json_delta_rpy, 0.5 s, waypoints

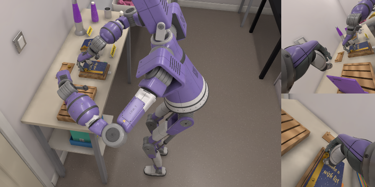R 519 -126 908, -1 -1 -100, 99 11 -1, 26, tips 15 26 124, 24 67 126, 6 66 125, -10 41 61. L 518 127 1056, 24 -39 -89, -47 75 -46, 13, tips 15 -33 124, 24 -61 125, 7 -61 125, -10 -40 66. Base. Camera 27 939 2012, 8 -64 -77, -99 -15 2

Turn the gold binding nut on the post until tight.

{"right": {"position": {"x": 0.7, "y": -0.5, "z": 0.5}, "rotation": {"roll": 0.4, "pitch": 0.0, "yaw": 50.4}, "thumb": {"thumb_x": -0.1, "thumb_y": 0.5, "thumb_z": 0.5}, "index": {"index_x": 0.0, "index_y": 0.2, "index_z": 0.0}, "middle": {"middle_x": 0.1, "middle_y": 0.2, "middle_z": 0.0}, "ring": {"ring_x": 0.0, "ring_y": -1.0, "ring_z": 5.0}}, "left": {"position": {"x": 0.5, "y": 0.5, "z": 0.3}, "thumb": {"thumb_x": 0.1, "thumb_y": -0.3, "thumb_z": 0.0}, "index": {"index_x": 0.0, "index_y": -0.1, "index_z": 0.0}, "middle": {"middle_x": 0.0, "middle_y": 0.8, "middle_z": -0.1}, "ring": {"ring_x": 0.0, "ring_y": -0.1, "ring_z": -0.2}}, "base": {"forward": -0.2, "left": 0.0, "turn_left": 0.0}}
